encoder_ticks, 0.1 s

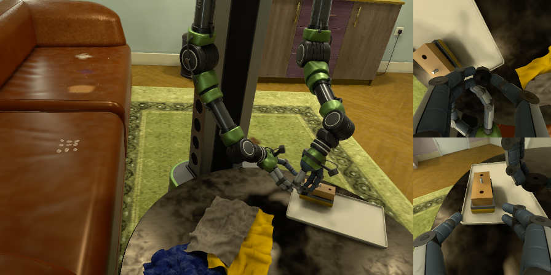R joints -20 -11 57 88 -59 -18, 346 27 536, 62 60 -50, 69 -72 0, 70, tips 0 -44 145, 12 43 146, -12 43 146. L joints -25 3 74 40 -62 104, 435 -9 580, 0 0 -100, 8 -100 0, 25, tips 0 23 144, 12 -19 146, -12 -18 147. Torso joints 540. Base. Camera 1006 -758 1284, -72 44 -53, 47 88 9
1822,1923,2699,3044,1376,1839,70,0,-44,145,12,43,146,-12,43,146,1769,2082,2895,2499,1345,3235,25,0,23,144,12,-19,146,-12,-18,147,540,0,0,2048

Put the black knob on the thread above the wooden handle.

1796,1988,2604,3077,1391,1804,70,0,-44,145,12,43,146,-12,43,146,1805,2025,2974,2470,1382,3333,10,0,12,141,12,-12,144,-12,-9,144,540,0,0,2048
